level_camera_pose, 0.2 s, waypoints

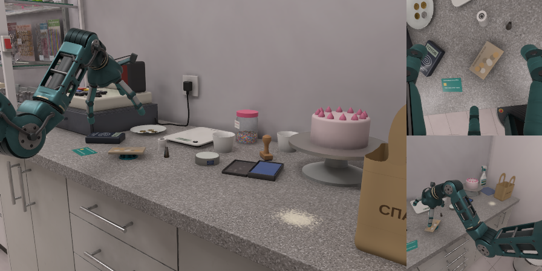R -249 173 1036, 18 89 42, 4 42 -91, 148, tips 0 -85 153, 73 42 153, -73 42 153. Camera 332, 0 24 97, 100 0 0
R438543509518589542504542409148t500500500i500500500m500500500

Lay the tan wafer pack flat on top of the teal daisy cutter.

done
